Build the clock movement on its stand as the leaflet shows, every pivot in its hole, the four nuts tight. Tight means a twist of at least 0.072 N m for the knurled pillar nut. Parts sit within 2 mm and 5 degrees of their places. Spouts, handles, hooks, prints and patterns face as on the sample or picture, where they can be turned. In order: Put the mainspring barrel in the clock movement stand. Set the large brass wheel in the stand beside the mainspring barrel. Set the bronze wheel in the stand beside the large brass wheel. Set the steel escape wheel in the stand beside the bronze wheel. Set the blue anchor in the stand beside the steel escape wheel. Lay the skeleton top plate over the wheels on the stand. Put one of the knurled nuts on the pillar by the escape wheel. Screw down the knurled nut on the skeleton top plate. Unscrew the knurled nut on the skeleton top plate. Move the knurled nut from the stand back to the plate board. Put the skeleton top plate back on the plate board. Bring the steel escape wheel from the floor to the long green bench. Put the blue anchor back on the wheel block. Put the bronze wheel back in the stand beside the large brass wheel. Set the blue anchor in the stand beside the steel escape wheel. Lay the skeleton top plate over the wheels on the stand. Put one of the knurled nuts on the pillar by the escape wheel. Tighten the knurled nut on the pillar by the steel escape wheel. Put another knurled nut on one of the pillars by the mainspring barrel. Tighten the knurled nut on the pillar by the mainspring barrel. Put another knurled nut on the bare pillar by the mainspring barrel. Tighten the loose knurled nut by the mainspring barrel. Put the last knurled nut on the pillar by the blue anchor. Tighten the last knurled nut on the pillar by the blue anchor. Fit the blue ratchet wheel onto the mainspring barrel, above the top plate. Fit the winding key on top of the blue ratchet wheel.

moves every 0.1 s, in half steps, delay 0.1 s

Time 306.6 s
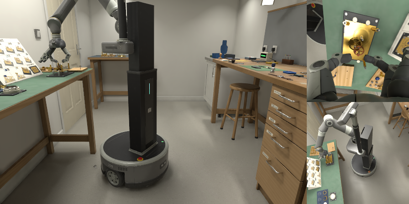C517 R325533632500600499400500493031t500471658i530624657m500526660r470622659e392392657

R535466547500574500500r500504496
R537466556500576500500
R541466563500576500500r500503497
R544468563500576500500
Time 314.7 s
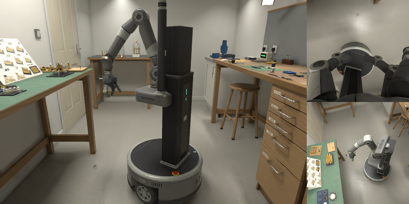C517 R416603630501600503527497596031t500471658i530624657m500526660r470623659e480462613

R500542500e500542500
R500542500e500542500
R500540500e501540501
R500536500e504538499
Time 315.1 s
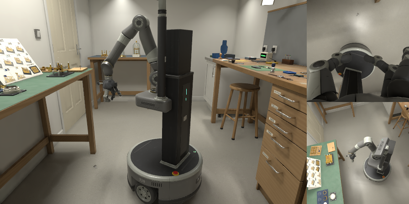C517 R416612630501600503527497596031t500471658i530624657m500526660r470623659e480471613

R500530500e509538497
R500524500e509532497
R501518501e504522499
R500512500e499512501
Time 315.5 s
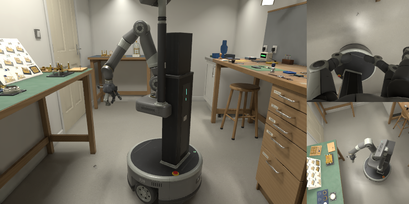C517 R416619630501600503527497596031t500471658i530624657m500526660r470623659e482478613

R500508500
hold
hold
hold
